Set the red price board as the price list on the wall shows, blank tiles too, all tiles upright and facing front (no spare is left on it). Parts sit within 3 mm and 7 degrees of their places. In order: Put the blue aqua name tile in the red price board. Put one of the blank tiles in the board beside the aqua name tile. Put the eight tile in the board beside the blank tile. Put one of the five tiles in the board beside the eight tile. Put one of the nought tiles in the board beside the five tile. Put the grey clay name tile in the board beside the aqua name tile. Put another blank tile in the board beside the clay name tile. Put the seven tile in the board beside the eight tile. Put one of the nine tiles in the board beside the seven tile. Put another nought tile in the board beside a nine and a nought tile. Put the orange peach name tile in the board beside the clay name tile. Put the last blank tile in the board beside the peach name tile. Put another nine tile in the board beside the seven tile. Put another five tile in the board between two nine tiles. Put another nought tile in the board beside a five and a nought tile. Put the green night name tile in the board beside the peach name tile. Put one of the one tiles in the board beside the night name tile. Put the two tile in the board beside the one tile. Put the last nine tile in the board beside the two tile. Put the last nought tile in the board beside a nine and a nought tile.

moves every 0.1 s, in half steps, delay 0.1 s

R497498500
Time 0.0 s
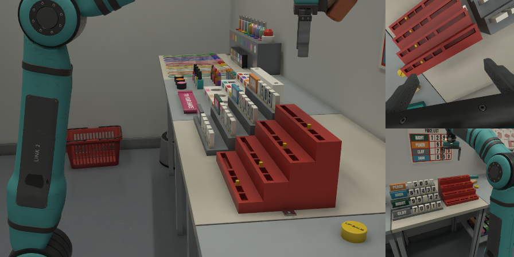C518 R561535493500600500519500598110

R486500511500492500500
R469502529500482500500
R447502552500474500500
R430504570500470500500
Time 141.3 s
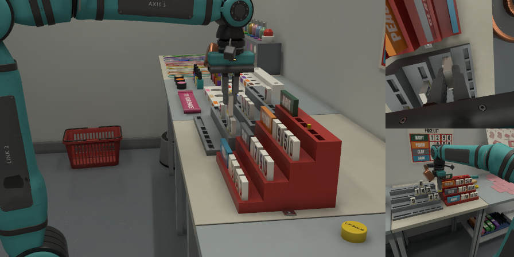C518 R525571521499600500401499489011

R567430421
R567430421
R567430421
R567432421
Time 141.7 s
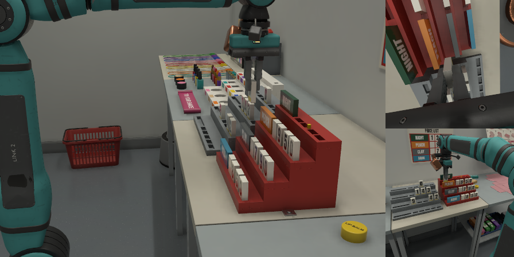C518 R537559508499600500401499489011

R569434419
R570442418
R572464414
R570492418
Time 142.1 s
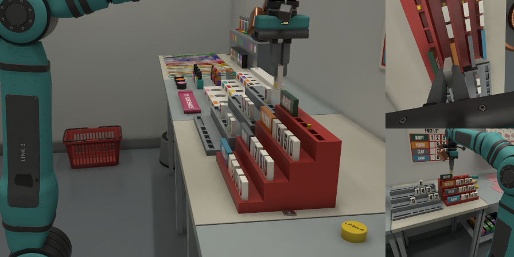C518 R550548493499600500401499489011

R551536438
R526568465
R509576486
R500564497
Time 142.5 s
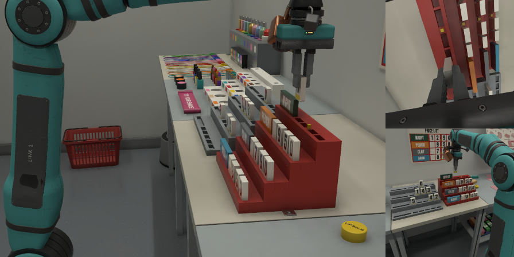C518 R559555483499600500401499489011

R498538499
R497516500
hold
hold
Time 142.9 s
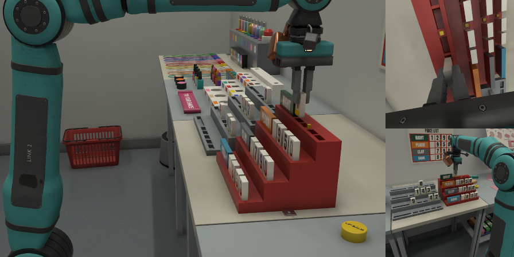C518 R559561483500600500401500489011

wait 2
R498510499
R498524499
R498532499
R497530500
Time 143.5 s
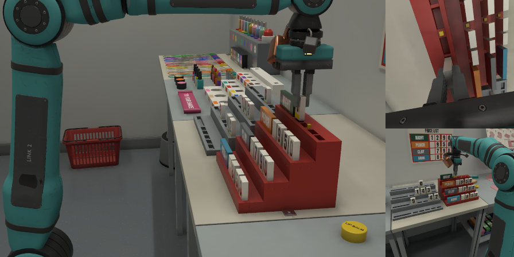C518 R559564483499600500401499489011

R497516500
R497506500
hold
hold
R498498499501500498515
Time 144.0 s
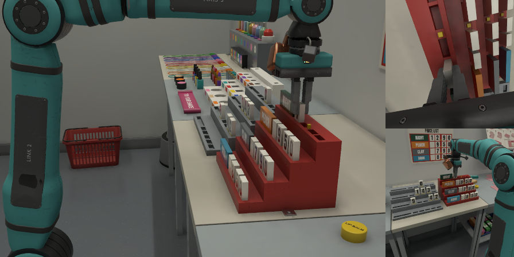C518 R559568483499600500401499489011

hold
hold
hold
R497484500
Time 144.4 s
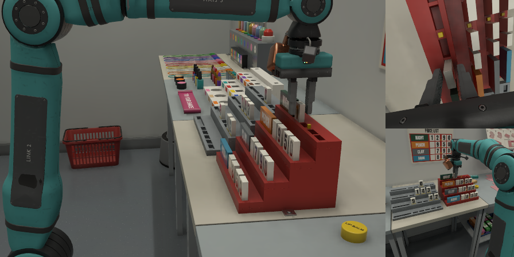C518 R559568483500600500401500489026

R497460500
R490436510
R479422526
R461436551
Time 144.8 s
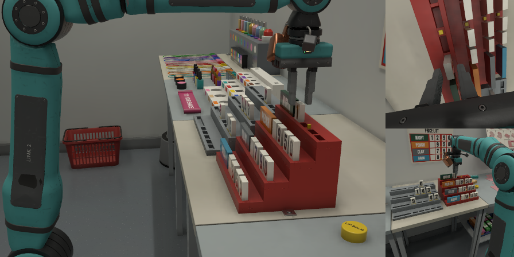C518 R559561484500600500401500489026

R444468575
R432506589
R431534594
R434550591
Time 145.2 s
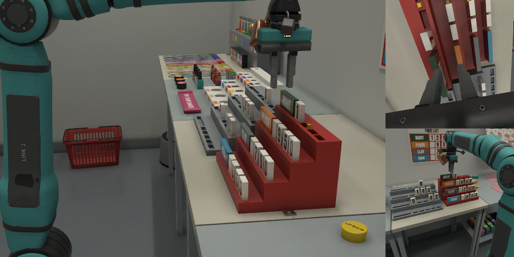C518 R549556497500600500401500489026

R435558589
R435562586
R435564586
R439562582
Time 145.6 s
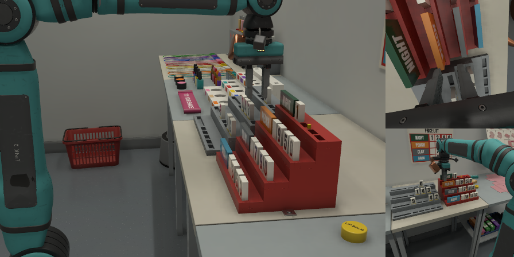C518 R538567513500600500401500489026

R442560577
R451554563
R464548548
R476536529
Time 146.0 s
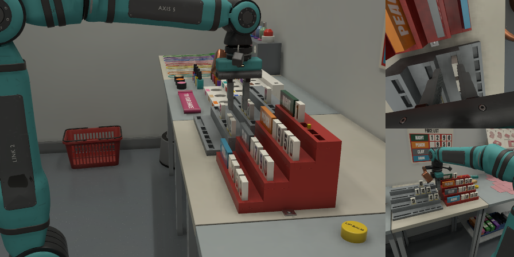C518 R528578526500600500401500489026

hold
hold
hold
R498498499500500500500
hold
